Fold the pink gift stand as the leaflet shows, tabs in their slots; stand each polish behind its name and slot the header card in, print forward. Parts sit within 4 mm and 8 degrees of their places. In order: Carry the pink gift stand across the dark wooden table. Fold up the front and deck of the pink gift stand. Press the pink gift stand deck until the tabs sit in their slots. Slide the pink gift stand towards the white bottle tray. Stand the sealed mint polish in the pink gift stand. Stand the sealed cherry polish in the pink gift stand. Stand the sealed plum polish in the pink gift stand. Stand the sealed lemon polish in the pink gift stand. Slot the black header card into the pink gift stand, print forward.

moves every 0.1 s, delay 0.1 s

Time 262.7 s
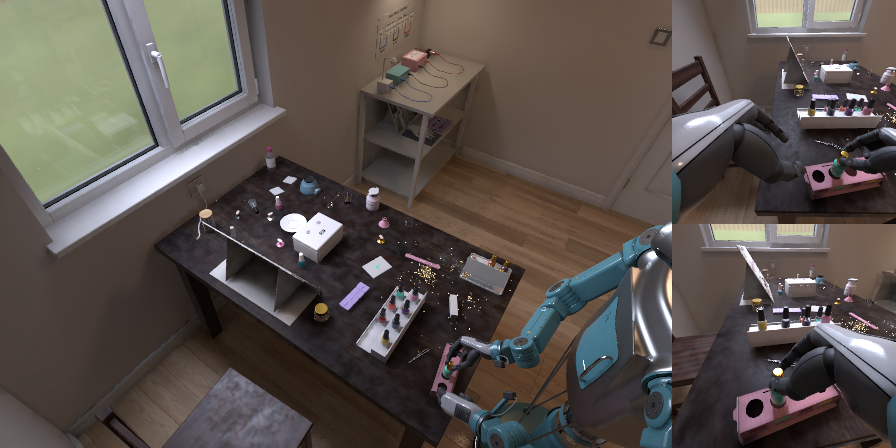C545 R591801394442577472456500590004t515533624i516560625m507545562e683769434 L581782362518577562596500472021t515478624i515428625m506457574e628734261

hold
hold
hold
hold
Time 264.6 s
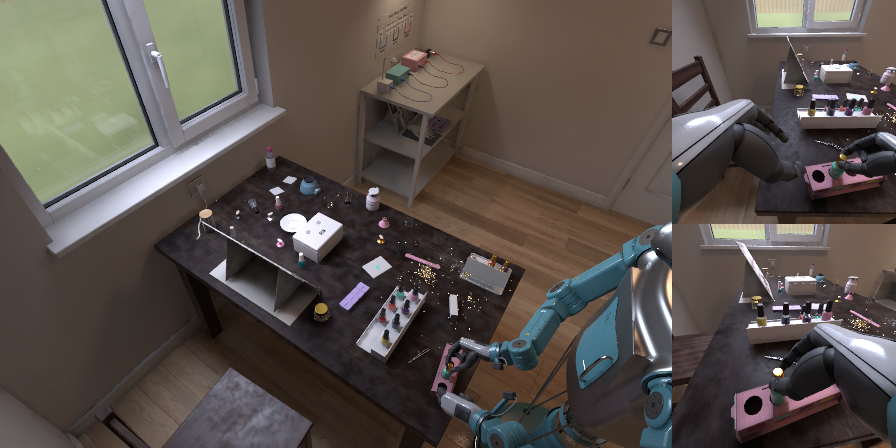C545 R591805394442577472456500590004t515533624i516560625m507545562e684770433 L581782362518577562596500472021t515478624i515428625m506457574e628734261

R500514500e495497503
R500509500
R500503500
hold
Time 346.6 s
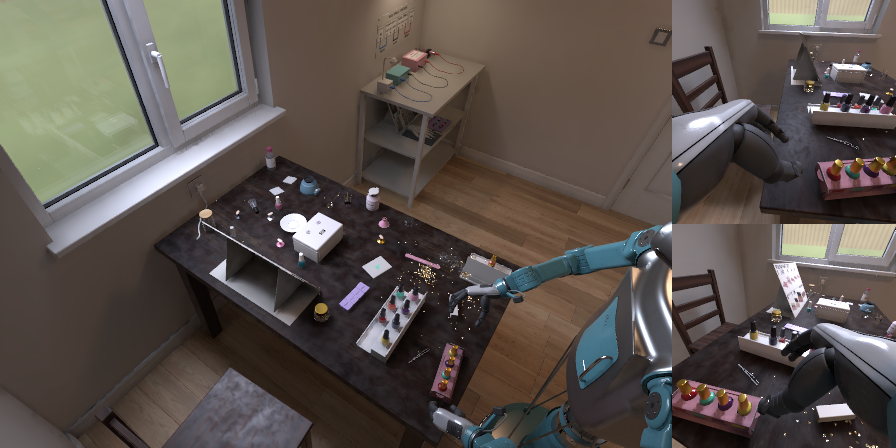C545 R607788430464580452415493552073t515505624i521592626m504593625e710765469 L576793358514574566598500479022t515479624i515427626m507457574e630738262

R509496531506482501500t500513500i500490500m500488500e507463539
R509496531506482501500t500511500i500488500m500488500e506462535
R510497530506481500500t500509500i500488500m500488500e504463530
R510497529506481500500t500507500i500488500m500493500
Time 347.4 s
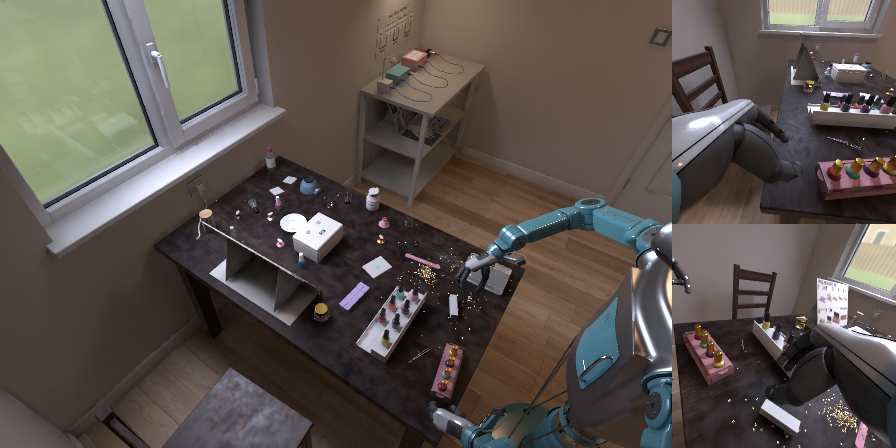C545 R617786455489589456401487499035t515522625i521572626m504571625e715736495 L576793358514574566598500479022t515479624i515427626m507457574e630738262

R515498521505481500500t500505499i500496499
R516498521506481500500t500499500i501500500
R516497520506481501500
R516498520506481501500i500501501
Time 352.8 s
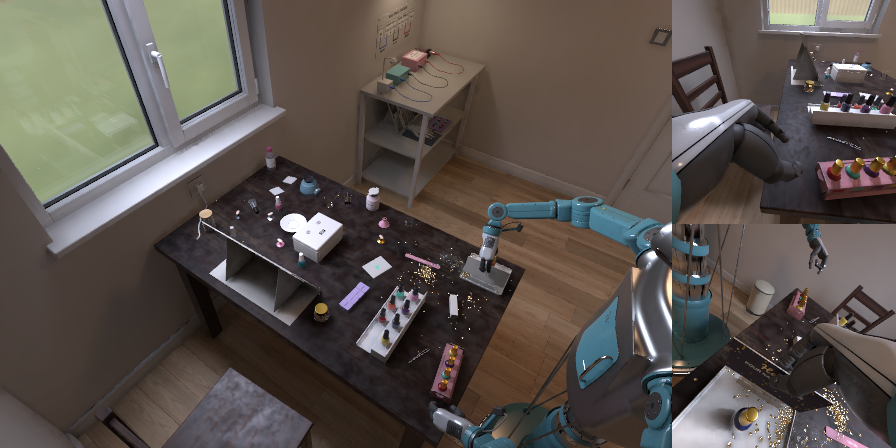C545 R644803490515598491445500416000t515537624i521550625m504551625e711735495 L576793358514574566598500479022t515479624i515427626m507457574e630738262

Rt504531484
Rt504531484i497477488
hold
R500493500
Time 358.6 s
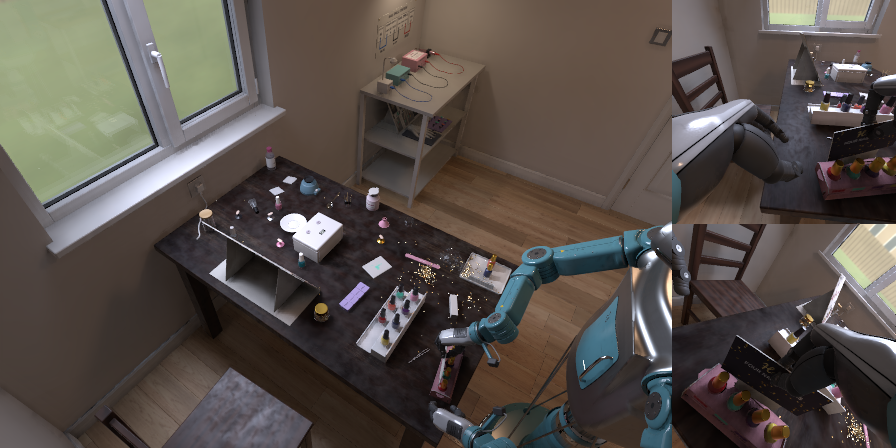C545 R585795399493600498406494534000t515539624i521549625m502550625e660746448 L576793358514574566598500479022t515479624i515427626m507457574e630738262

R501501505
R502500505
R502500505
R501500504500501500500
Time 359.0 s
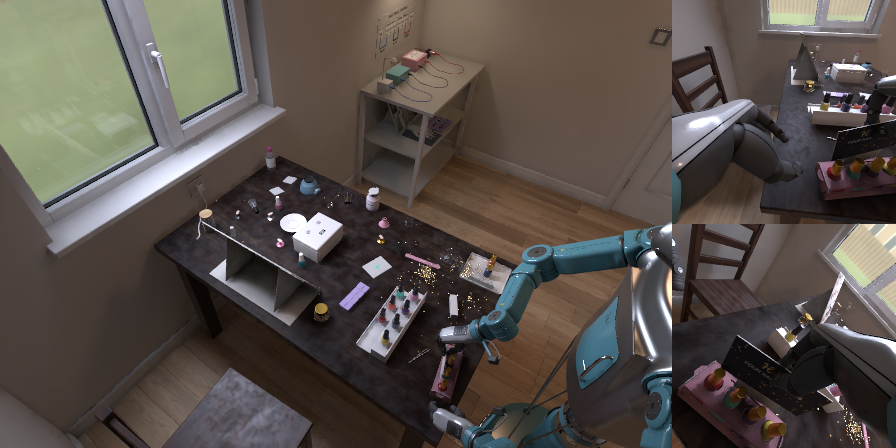C545 R586795401493600498406494534000t515539624i521549625m502550625e660746450 L576793358514574566598500479022t515479624i515427626m507457574e630738262

R502501502500507500500
R503502500500512500500
R502502499500509500500
R501502499
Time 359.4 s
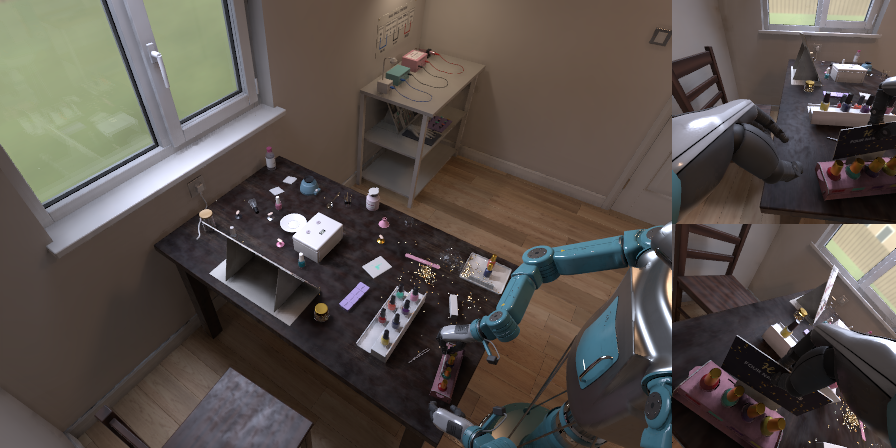C545 R587795402493600498410494543000t515539624i521549625m502550625e661747448 L576793358514574566598500479022t515479624i515427626m507457574e630738262

Rt505531484i497476487m502490494
hold
hold
hold
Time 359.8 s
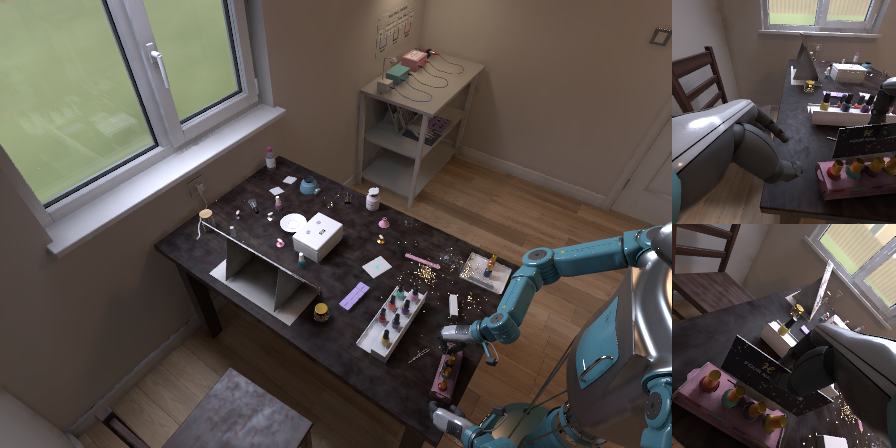C545 R587795402493600498411494545000t515539624i521549625m502550625e661748447 L576793358514574566598500479022t515479624i515427626m507457574e630738262

hold
hold
hold
hold
hold
hold
hold
hold
hold
hold
hold
hold
hold
hold
hold
hold
hold
hold
Rt504531484i497476487m503489494
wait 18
Rt504531484m503488493
hold
hold
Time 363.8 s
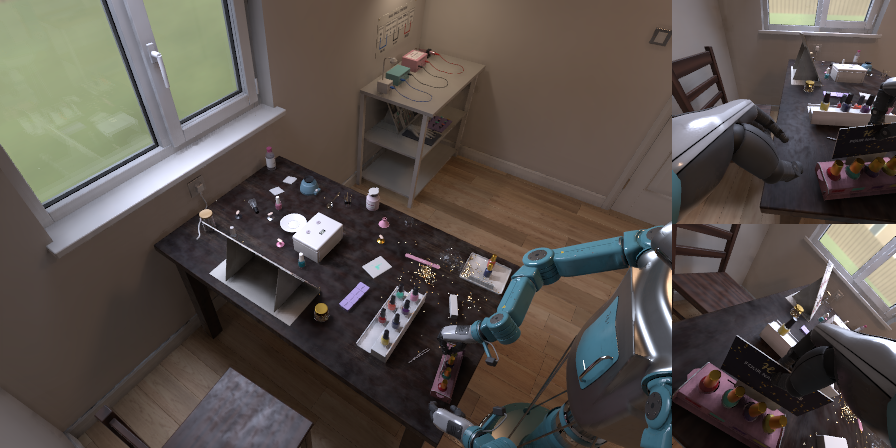C545 R587795402493600498411494545000t515539624i521549625m504550625e661748447 L576793358514574566598500479022t515479624i515427626m507457574e630738262

R500501496504496500500m499491495
R500500492508492501500
R500500490510490501500
R500500491509491501500m501490494e494494496
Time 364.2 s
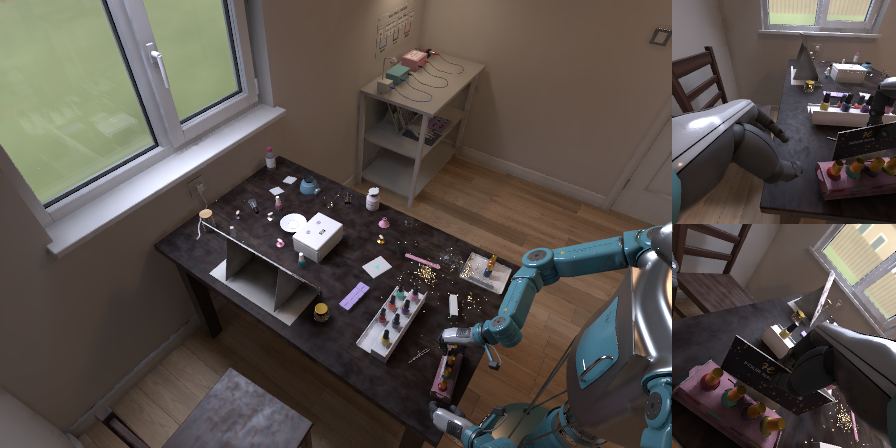C545 R587795400492600505408490538000t515539624i521549625m504550625e660747446 L576793358514574566598500479022t515479624i515427626m507457574e630738262

R500501497505494501500
R501501502
R502501505
R502501506
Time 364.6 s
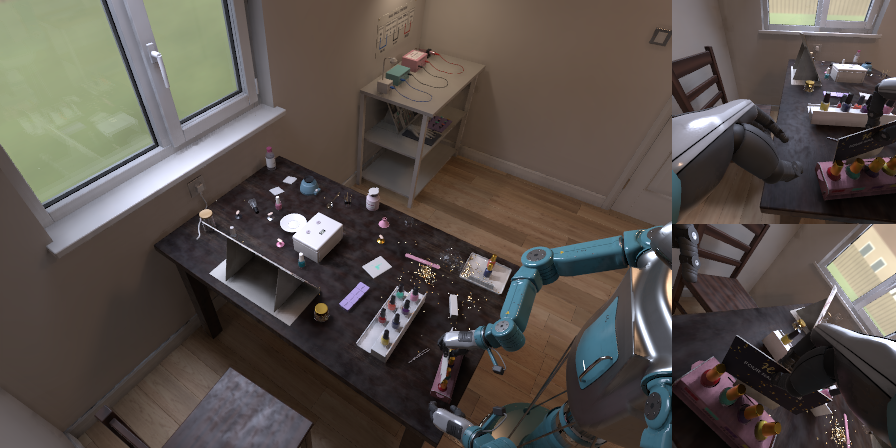C545 R587795399490599511406487531000t515539624i521549625m505550625e658745446 L576793358514574566598500479022t515479624i515427626m507457574e630738262

R501501506
R501501506
R502501506
R502501506501500500500
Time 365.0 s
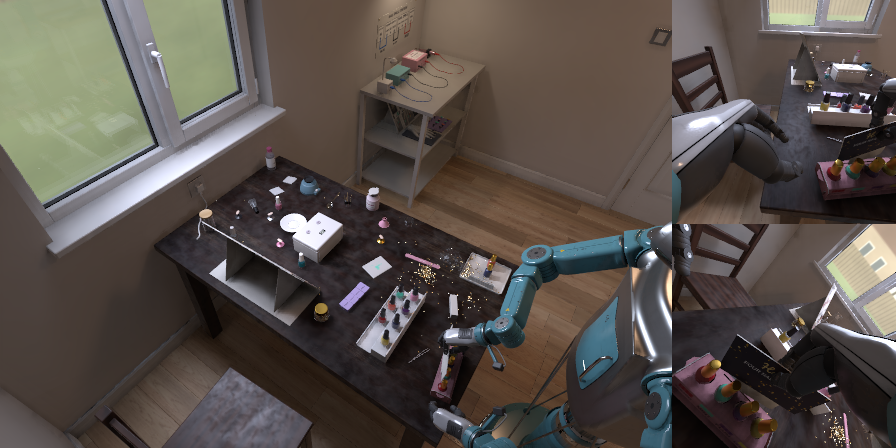C545 R588795402490599510406487531000t515539624i521549625m505550625e659746448 L576793358514574566598500479022t515479624i515427626m507457574e630738262

R501501506
R501501505501501499500
R501501503500507498500
R500502501499512497500
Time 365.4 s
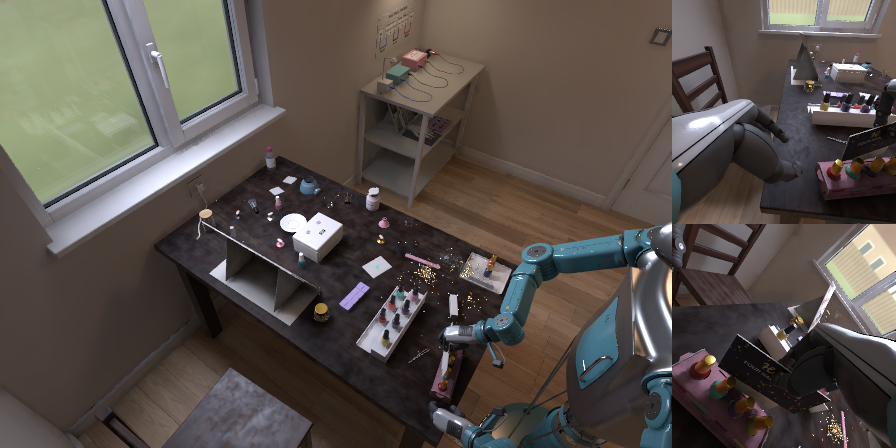C545 R589795404491599511406488532000t515539624i521549625m505550625e660746450 L576793358514574566598500479022t515479624i515427626m507457574e630738262

R500502500500509498500
hold
hold
R500502500500500500500
Rt505531484
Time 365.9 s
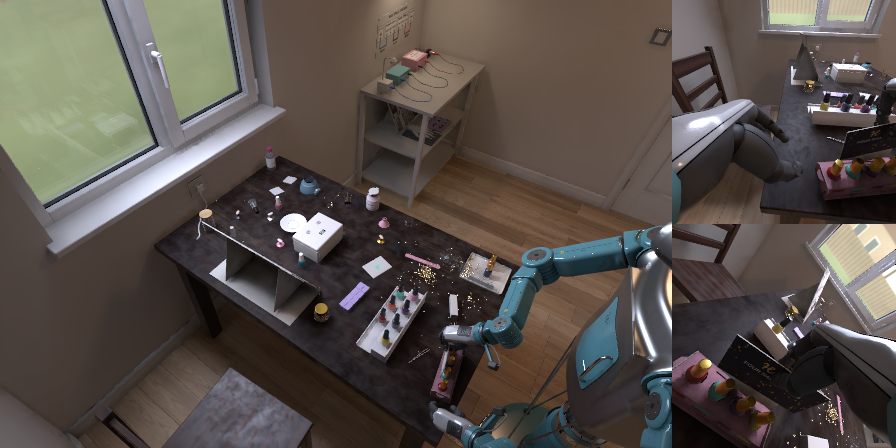C545 R589795404494599511410490542000t515539624i521549625m505550625e659746447 L576793358514574566598500479022t515479624i515427626m507457574e630738262

hold
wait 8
R500499498501501500500 L489506513499506500500
R500496496 L479511525498512501500
R497497492500502501500 L472512530497515502500
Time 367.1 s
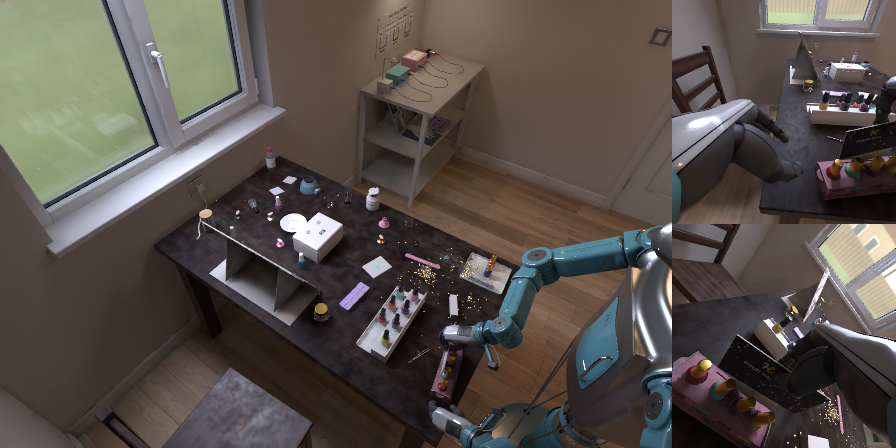C545 R589795404494599511410489543000t515539624i521549625m505550625e659746446 L575794360517574565597500475022t515479624i515427626m507457574e628738264

R495498488500503501500 L473512529497515501500
R495499486500504500500 L473511528497515502500
R495499487500504500500e493495483 L473511528497515502500
R496500492 L473512530497515502500
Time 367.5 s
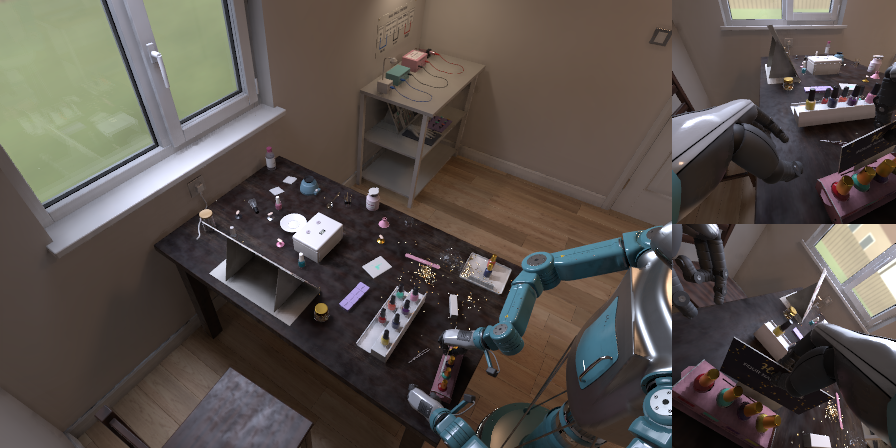C545 R587794399494599512412489546000t515539624i521549625m505550625e657746441 L564800372529577557589500455022t515479624i515427626m507457574e612738279

Rt506531484 L474512530498514502500
L476512528498514502500
L477511526498513502500
L484507518498509501500
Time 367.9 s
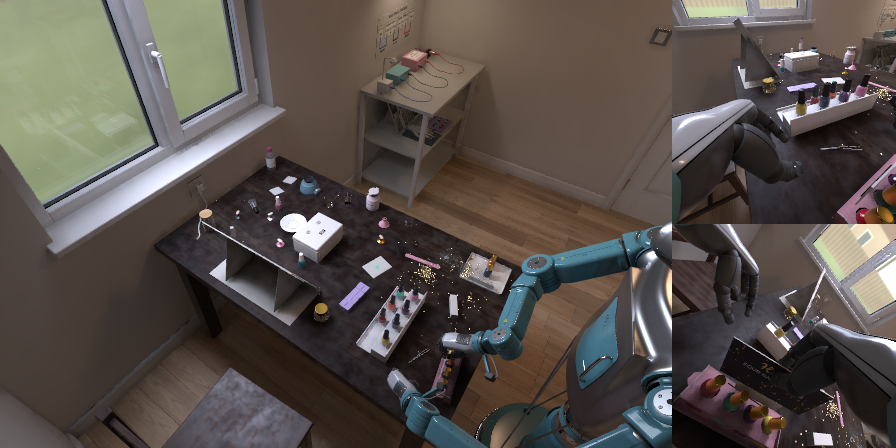C545 R586794398494599512413489548000t516539624i521549625m505550625e656745438 L554805385539579547577500436022t515479624i515427626m507457574e605745302

L494504507
L498502500499500501500
hold
hold
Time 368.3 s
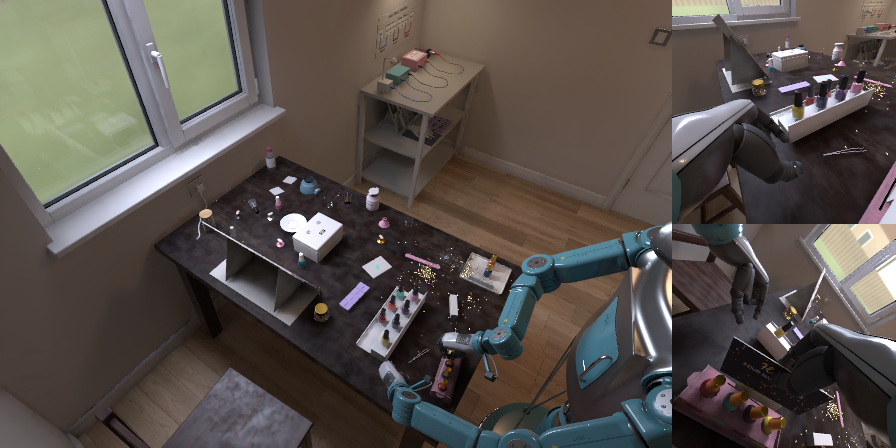C545 R586794397494599512413489548000t516539624i521549625m505550625e656745438 L550806389542580543571500430022t515479624i515427626m507457574e603745315

L500500499
hold
hold
hold
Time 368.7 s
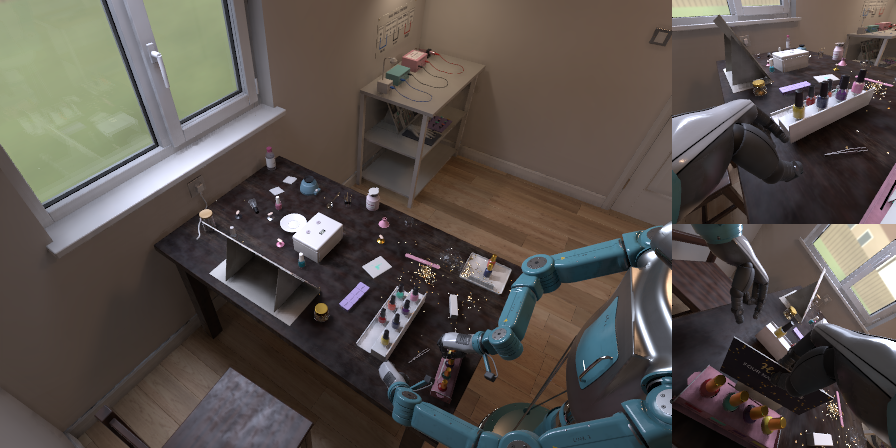C545 R586794397494599512413489548000t516539624i521549625m505550625e656745438 L550806389541581543572500430022t515479624i515427626m507457574e603745315

hold
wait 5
R500501502495500503500
R501501504490499506500e507504521
Re505501517
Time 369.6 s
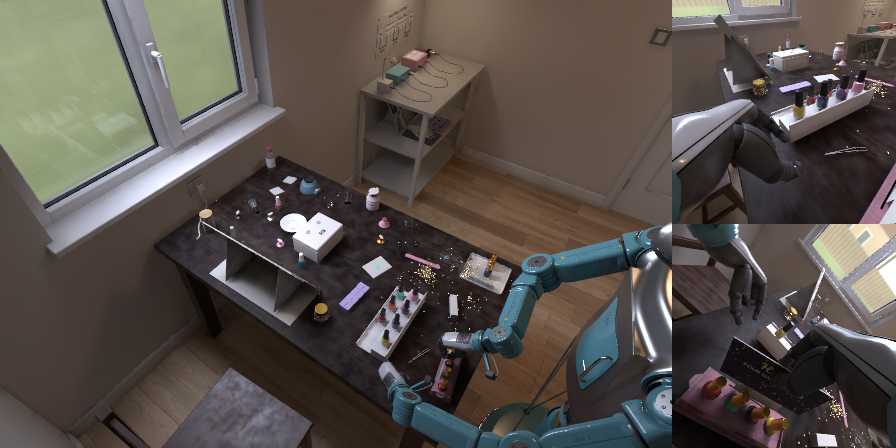C545 R586794398491599507413488549000t516539624i521549625m505550625e657746439 L550807389541580543572500430022t515479624i515427626m507457574e603745315

R500500501497499502500
hold
hold
hold
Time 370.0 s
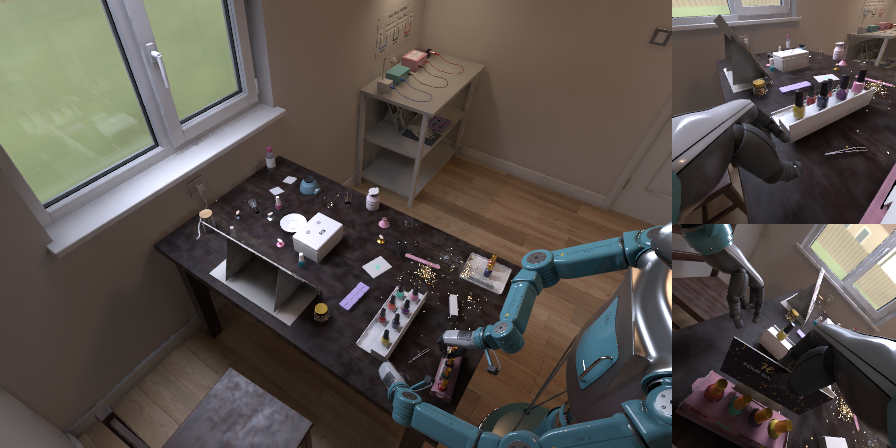C545 R586794398488599502413488548000t516539624i521549625m505550625e658746444 L550807389541581543572500430022t515479624i515427626m507457574e603745315

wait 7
R500501500501501499500
R499502500502501499500
R499502500t507531484i497477488m500489494
R500503500
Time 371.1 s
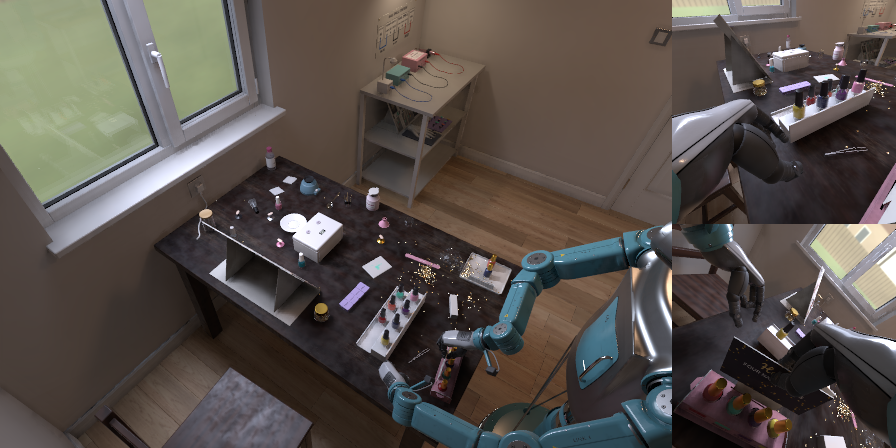C545 R586795398489599504413488549000t516539624i521549625m505550625e658746443 L550807389541581543572500430022t515479624i515427626m507457574e603745315

R500503500
R500504500m497488493
hold
R501503499500500499500
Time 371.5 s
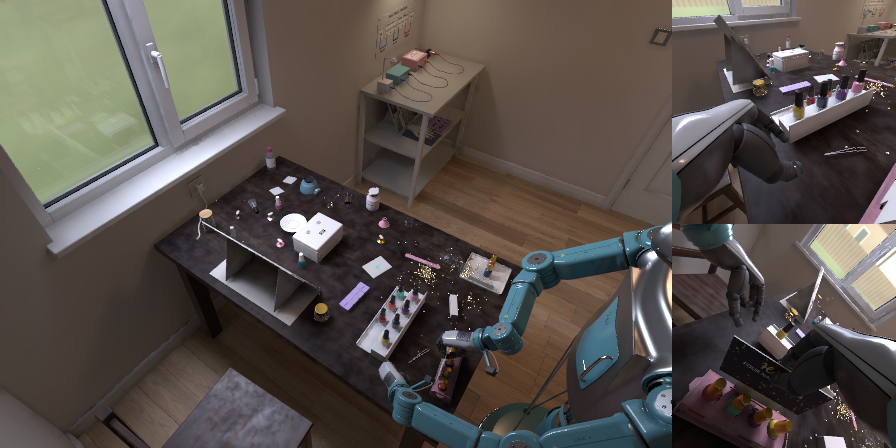C545 R586795398488599504414488549000t516539624i522549625m505550625e658746443 L550806389541581543572500430022t515479624i515427626m507457574e603745315

Rm502491495
Rm503493496
R500503500
Rm501491495
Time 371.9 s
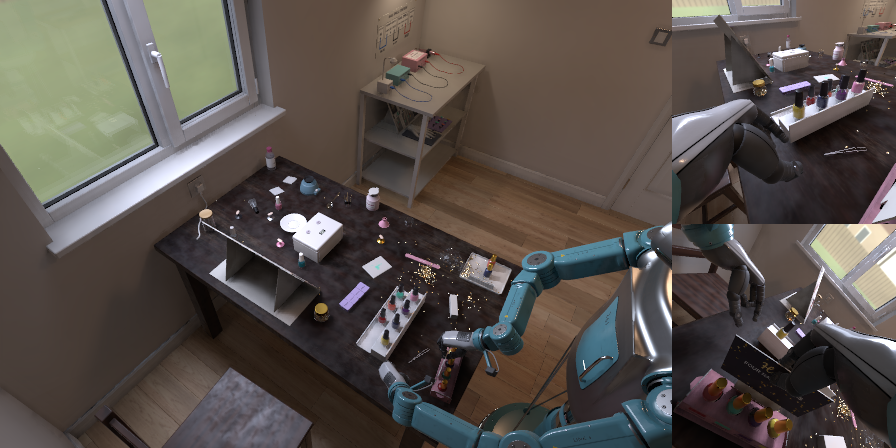C545 R586795398489599504413488549000t516539624i521549625m504550625e658746442 L550806389541581543572500430022t515479624i515427626m507457574e603745315

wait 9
R500501500
R500500500
R500499500
R501498499
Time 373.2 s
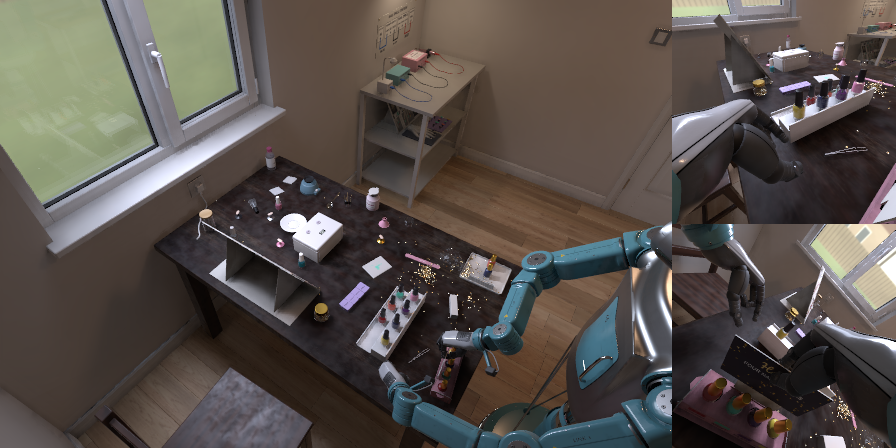C545 R586795398489599504413488549000t517539624i522549625m505550625e658746442 L550807389541581543572500430022t515479624i515427626m507457574e603745315

hold
hold
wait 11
R500499500
hold
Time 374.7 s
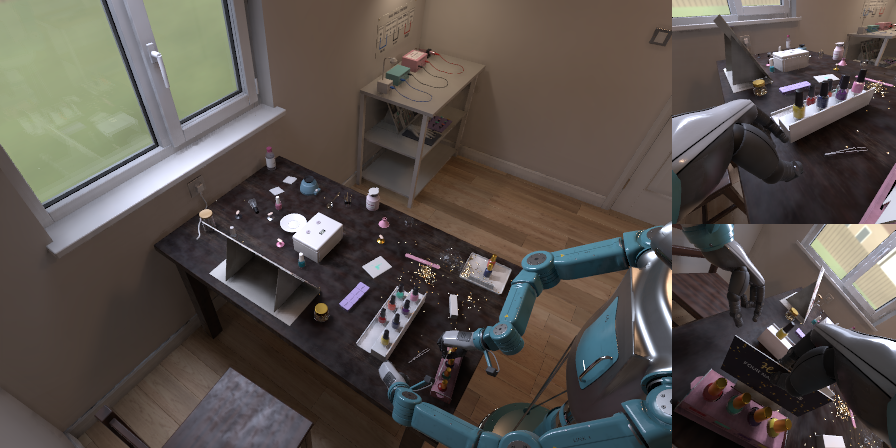C545 R586794398489599504413488549000t517539624i522549625m505550625e658746442 L550807389541581543572500430022t515479624i515427626m507457574e603745315

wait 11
R501501500
hold
hold
hold
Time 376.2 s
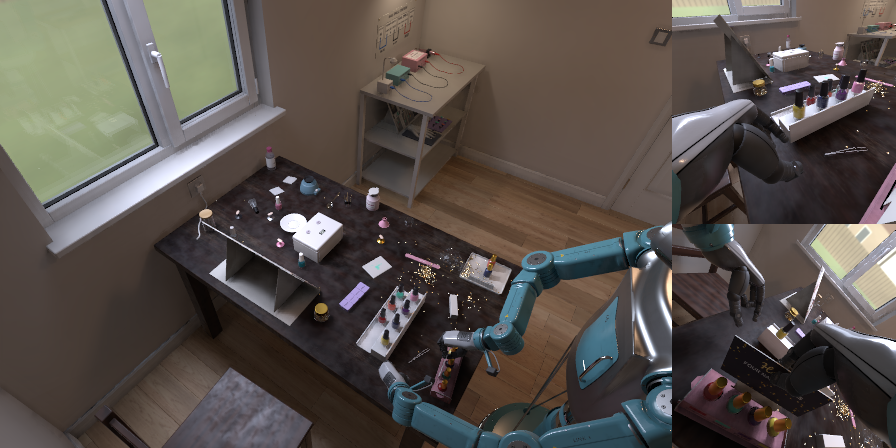C545 R586795398489599504413488549000t517539624i522549625m505550625e658746443 L550807389541581543572500430022t515479624i515427626m507457574e603745315

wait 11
R499500500
R499501500
R500501500
R501502500
hold
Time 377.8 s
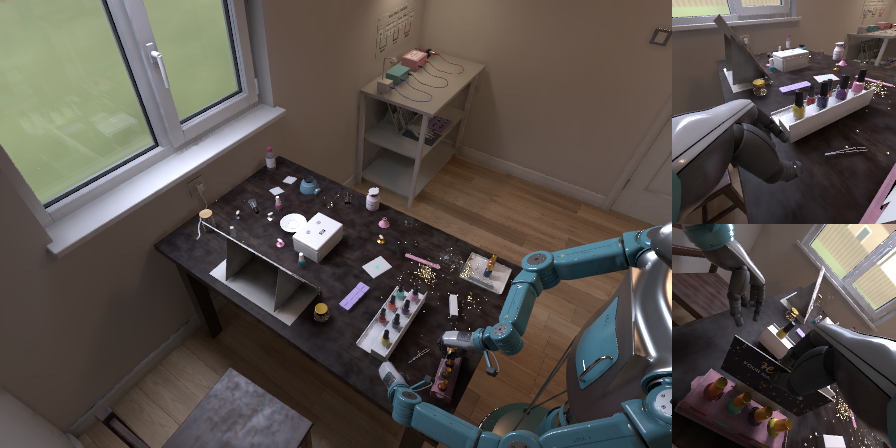C545 R586795398489599504413488549000t517539624i522549625m505550625e658746442 L550807389541581543572500430022t515479624i515427626m507457574e603745315

R499501500500499500500
R499501500500497500500
R499501501500496500500
R499500501500497500500
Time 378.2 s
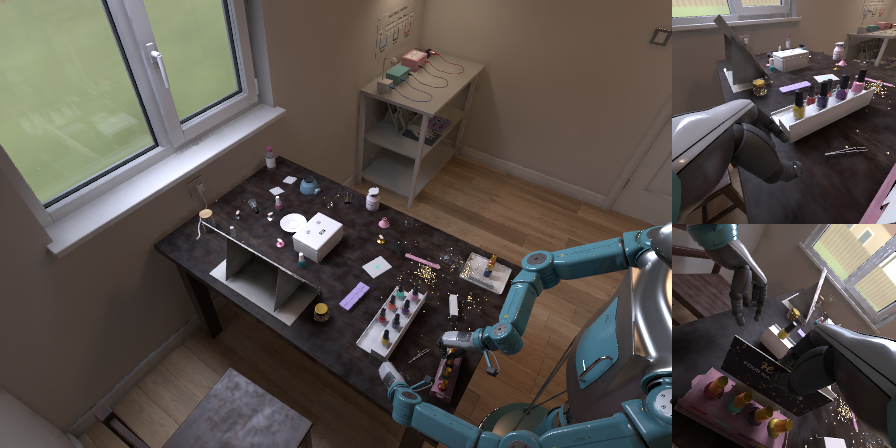C545 R586795398489599504412488546000t517539624i522549625m505550625e658746443 L550807389541581543572500430022t515479624i515427626m507457574e603745315

R500500500
hold
hold
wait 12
Rt505531483i497478488m500490494
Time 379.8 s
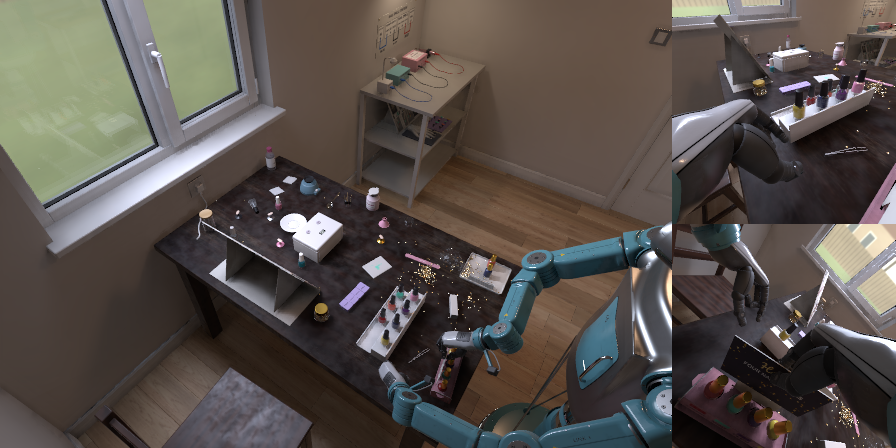C545 R586796398489599504411488545000t517539624i522549625m505550625e658746444 L550807389541581543572500430022t515479624i515427626m507457574e603745315

hold
hold
hold
hold
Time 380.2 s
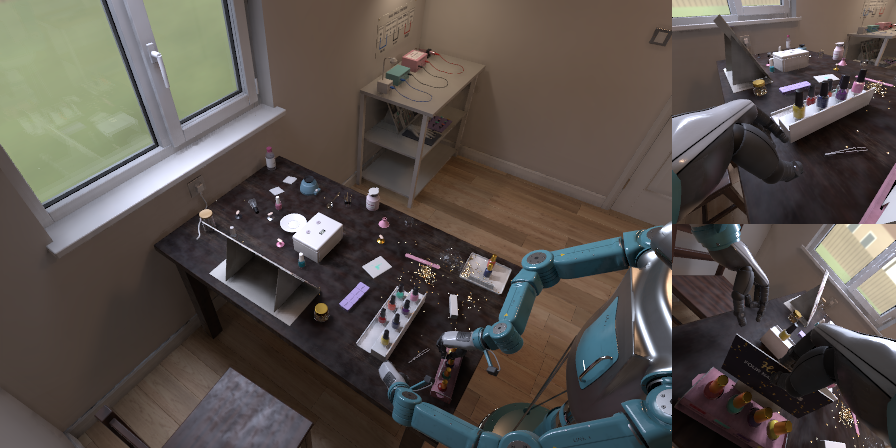C545 R586796398489599504411488545000t517539623i521549625m506550625e658746444 L550807389541581543572500430022t515479624i515427626m507457574e603745315

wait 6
Rt505530484i497477488m499489493
hold
Rm500490494
Rt505531484m502495498
hold
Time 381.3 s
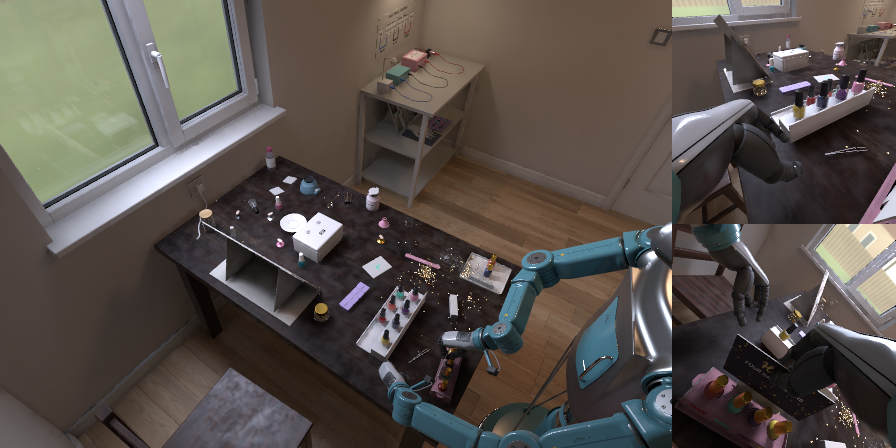C545 R586796398489599504411488545000t516539623i521549625m503549624e658746444 L550807389541581543572500430022t515479624i515427626m507457574e603745315

Rm499490494
hold
Rm501492496
Rm503495498
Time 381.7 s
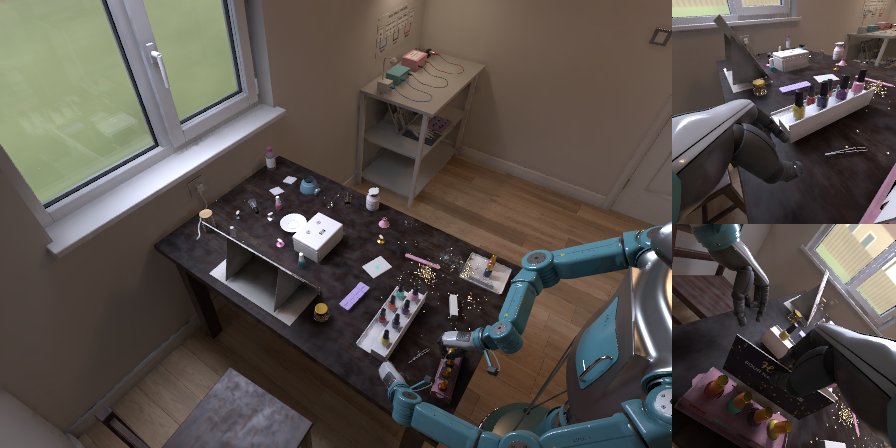C545 R586796398489599504411488545000t516539623i521549625m502549624e658746444 L550807389541581543572500430022t515479624i515427626m507457574e603745315

hold
Rm502493496
Rt505530485m501491495
hold
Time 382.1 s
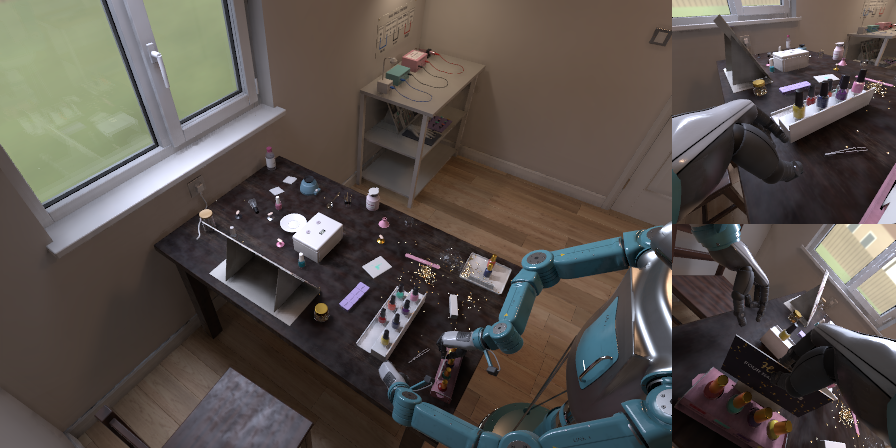C545 R586796398489599504411488545000t516540623i522549625m504550625e658746444 L550807389541581543572500430022t515479624i515427626m507457574e603745315

hold
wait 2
Rt504530485m500490495
hold
hold
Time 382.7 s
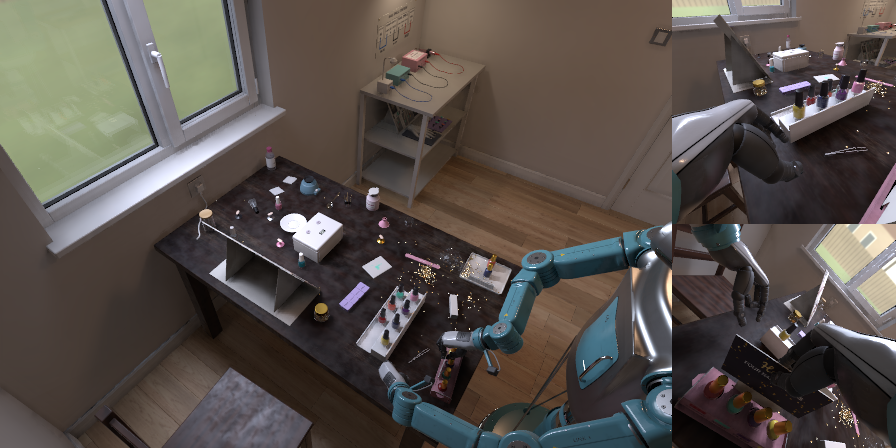C545 R586796398489599504411488545000t516539623i521549625m504550625e658746444 L550807389541581543572500430022t515479624i515427626m507457574e603745315

R500502500499500501500m502493496
R500503500497500501500
R501503501496499502500
R502502503496500502500m500491494
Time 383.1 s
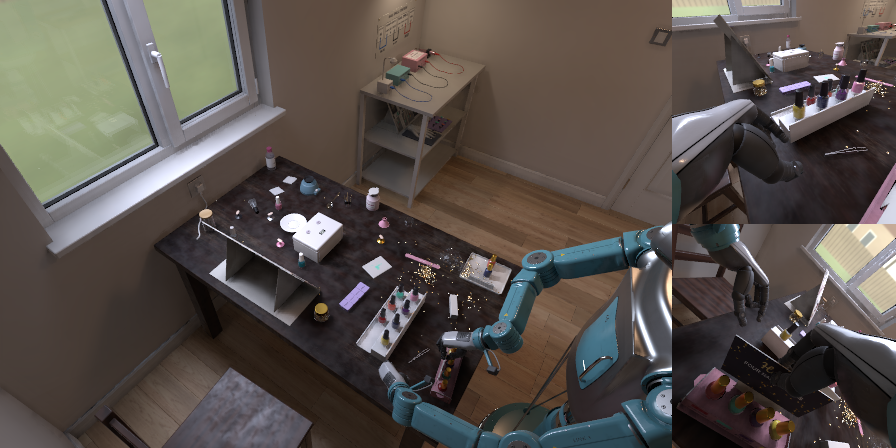C545 R586796398488599501411489545000t516539623i521549625m505550625e659747444 L550807389541581543572500430022t515479624i515427626m507457574e603745315

R502501503496500502500
R502501503496500502500
R502502503496500502500m502493497
R502504504497500502500
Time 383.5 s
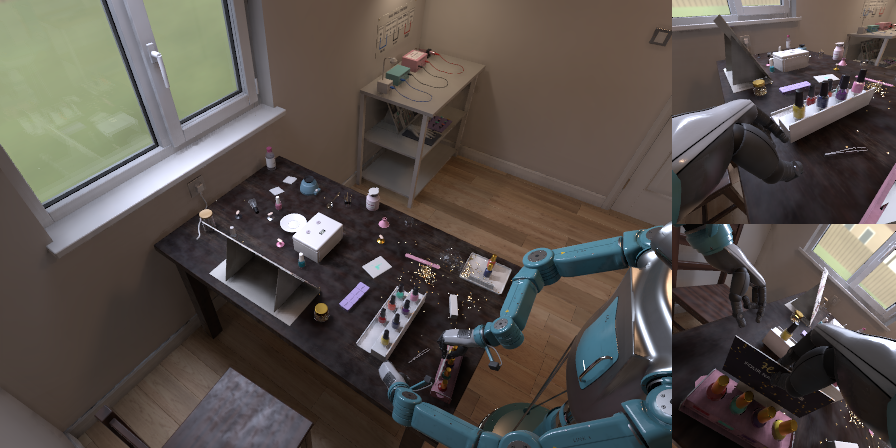C545 R587797399484599495412488545000t516539623i521549625m502550625e661748448 L550807389541581543572500430022t515479624i515427626m507457574e603745315

R501504503497500502500
R501503502497500502500m502491495e503500507
R501502502
hold
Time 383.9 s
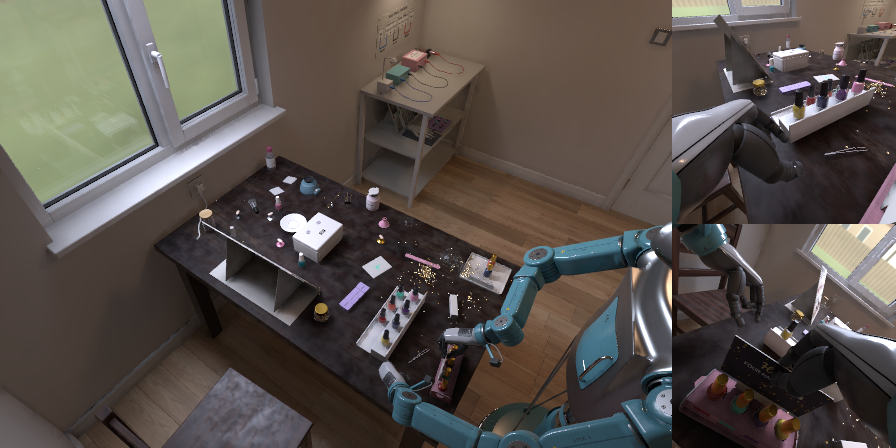C545 R587798400481598491412487546000t516539623i521549625m504550625e663750451 L550807389541581543572500430022t515479624i515427626m507457574e603745315

hold
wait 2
R500504500
R500507500
R500509500
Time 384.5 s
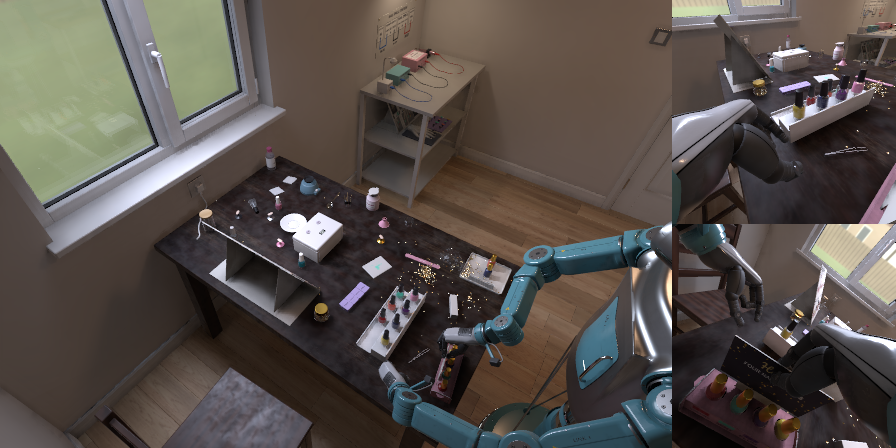C545 R587799400481598491412487546000t516539623i521549625m504550625e664750451 L550807389541581543572500430022t515479624i515427626m507457574e603745315

R500508500
R500508500
R500508500m501490494
hold
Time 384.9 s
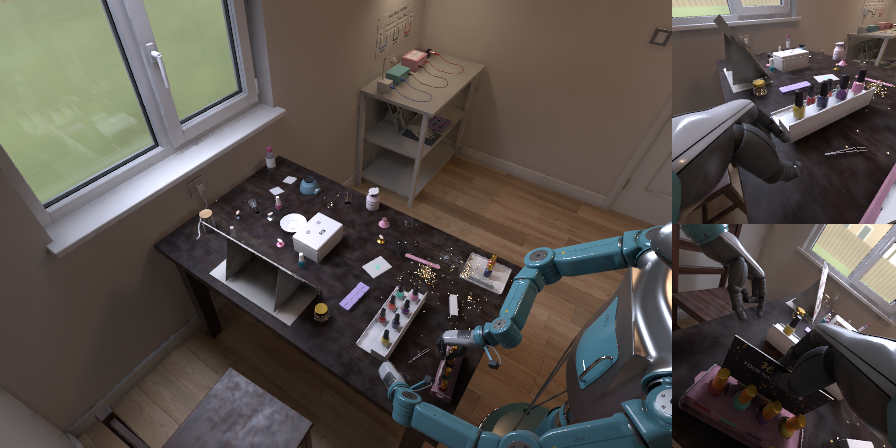C545 R587803400482598491412488546000t516539623i521549625m504550625e664751450 L550807389541581543572500430022t515479624i515427626m507457574e603745315

hold
Rm498488493
hold
hold
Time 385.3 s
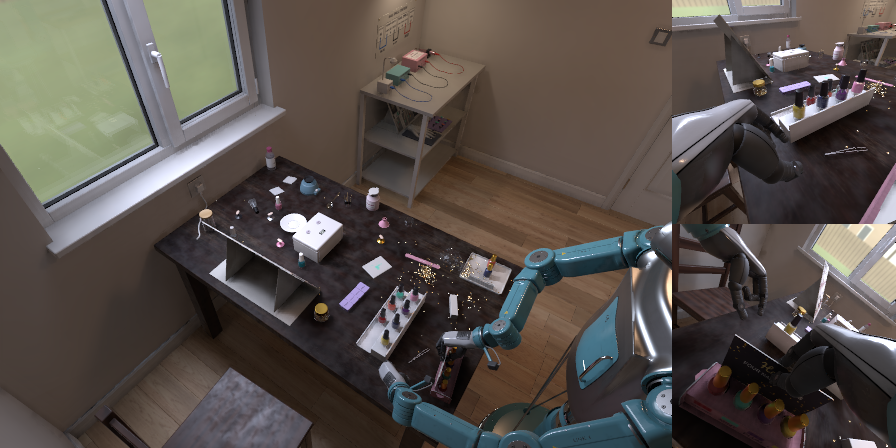C545 R587804400481598491412487546000t517539623i522549625m507550625e665751450 L550807389541581543572500430022t515479624i515427626m507457574e603745315

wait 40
Rt504522491i498484493m499491495
Rt501507498i499495498m499498499
Rt500499500i500501500m500501500
R500501500i501502500m501502500
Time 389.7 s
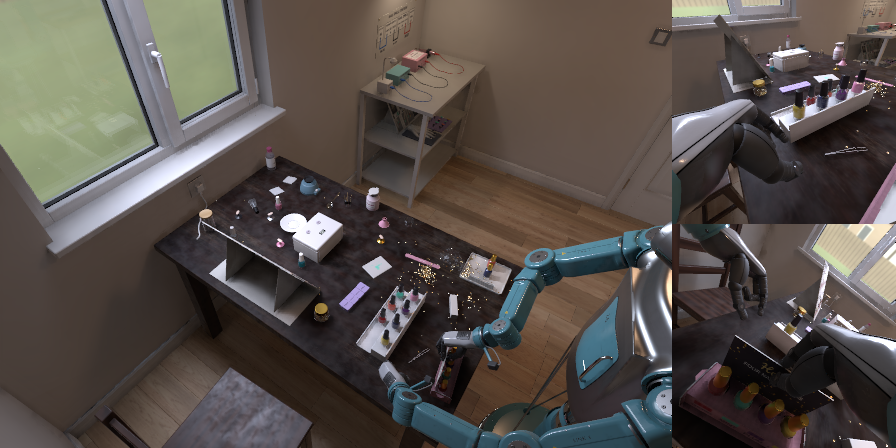C545 R587804400481598491412488546000t516538624i520549625m505550625e665751450 L550807389541581543572500430022t515479624i515427626m507457574e603745315

Rt500499499i501503500m501502500
Rt500499500i501507502m501503500
Rt500495499i501511500m500508500
Rt500488500i501518498m499513500
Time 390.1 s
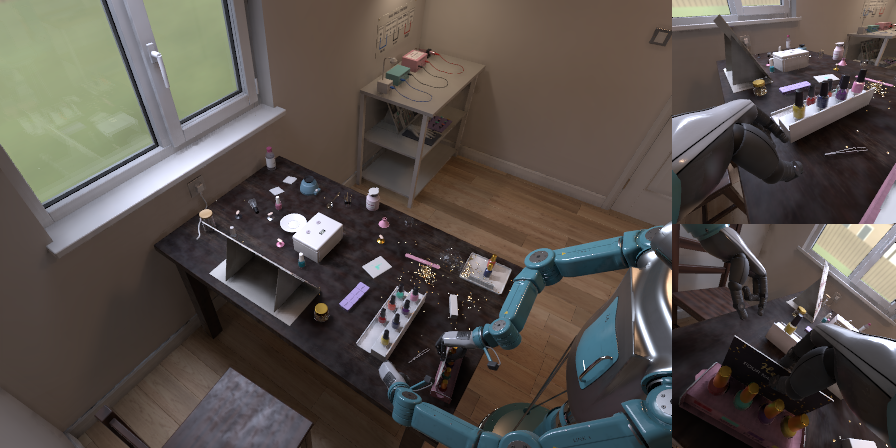C545 R587804400482598491412488546002t516535624i521551626m507553625e665751450 L550807389541581543572500430022t515479624i515427626m507457574e603745315

Rt499484500i500520498m499514500
Rt499489501i499514500m498513501
Rt499496500m499508500
hold
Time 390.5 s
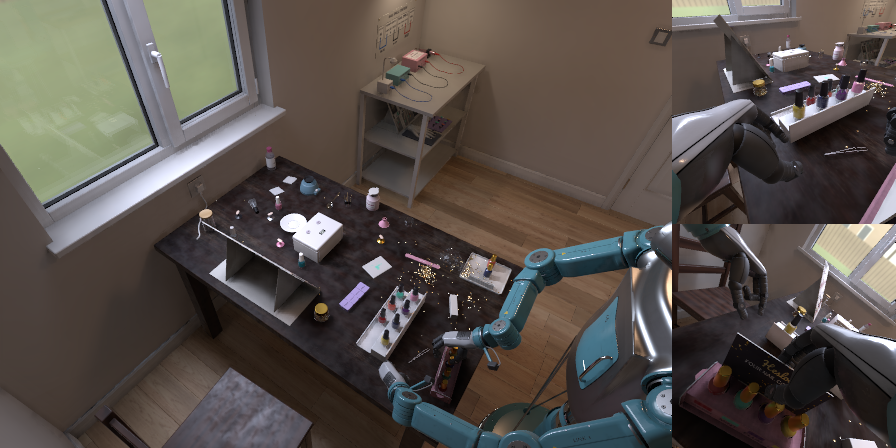C545 R587804400481598491412488546034t515521624i521571625m505569625e665751450 L550807389541581543572500430022t515479624i515427626m507457574e603745315

Rt500501500
Rm499501500
L502499498500499500500
L509495487501494500500
R500497500 L516490476502490499500
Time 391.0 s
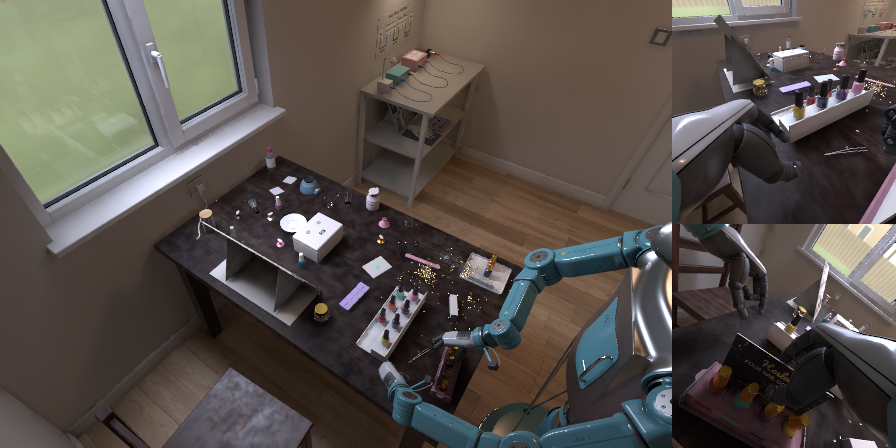C545 R587804400481598491412488546035t515522624i521572625m504571625e665751450 L550806389541580543572500431022t515479624i515427626m507457574e603745314

R500484499 L521488471502488499500
R501472501499500500500 L521487473502487499500e512485446
R506468508497501501500 L521487474503488498500e512480452
R513470515495503502500 L522487473503488498500e512479458
